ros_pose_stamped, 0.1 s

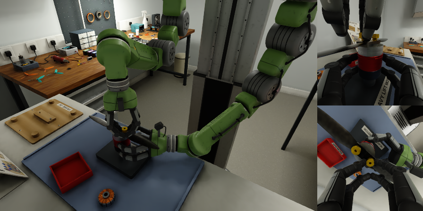R 481 -119 160, 5 5 -100, -72 69 0, 13, tips 19 -14 147, 18 16 146, -18 6 143, -18 -5 143. L 466 -147 86, 51 -86 0, -86 -51 0, 49, tips 18 32 146, 18 -33 146, -18 -34 146, -18 33 146. Base. Camera 784 212 549, -69 -46 -56, -56 83 0
right_pose: {position: {x: 0.4812, y: -0.1188, z: 0.1597}, orientation: {x: -0.393, y: 0.919, z: 0.015, w: 0.035}}
right_gripper: {position: 0.0134}
right_thumb: {thumb_x: 0.0186, thumb_y: -0.0139, thumb_z: 0.1466}
right_index: {index_x: 0.0184, index_y: 0.0155, index_z: 0.1463}
right_middle: {middle_x: -0.0184, middle_y: 0.0061, middle_z: 0.1428}
right_ring: {ring_x: -0.0184, ring_y: -0.0048, ring_z: 0.1429}
left_pose: {position: {x: 0.4658, y: -0.1468, z: 0.0859}, orientation: {x: 0.615, y: -0.349, z: 0.615, w: 0.348}}
left_gripper: {position: 0.0490}
left_thumb: {thumb_x: 0.0185, thumb_y: 0.0321, thumb_z: 0.1459}
left_index: {index_x: 0.0184, index_y: -0.0330, index_z: 0.1460}
left_middle: {middle_x: -0.0184, middle_y: -0.0337, middle_z: 0.1461}
left_ring: {ring_x: -0.0184, ring_y: 0.0327, ring_z: 0.1460}
base: {forward: 0.0000, left: 0.0000, turn_left: 0.000}

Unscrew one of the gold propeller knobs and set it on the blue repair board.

right_pose: {position: {x: 0.4733, y: -0.1144, z: 0.1600}, orientation: {x: -0.607, y: 0.793, z: 0.023, w: 0.030}}
right_gripper: {position: 0.0000}
right_thumb: {thumb_x: 0.0185, thumb_y: 0.0031, thumb_z: 0.1389}
right_index: {index_x: 0.0184, index_y: -0.0069, index_z: 0.1357}
right_middle: {middle_x: -0.0184, middle_y: -0.0069, middle_z: 0.1362}
right_ring: {ring_x: -0.0184, ring_y: 0.0080, ring_z: 0.1355}
left_pose: {position: {x: 0.4655, y: -0.1462, z: 0.0858}, orientation: {x: 0.615, y: -0.349, z: 0.615, w: 0.349}}
left_gripper: {position: 0.0344}
left_thumb: {thumb_x: 0.0184, thumb_y: -0.0008, thumb_z: 0.1331}
left_index: {index_x: 0.0184, index_y: 0.0141, index_z: 0.1244}
left_middle: {middle_x: -0.0184, middle_y: 0.0142, middle_z: 0.1243}
left_ring: {ring_x: -0.0184, ring_y: -0.0142, ring_z: 0.1250}
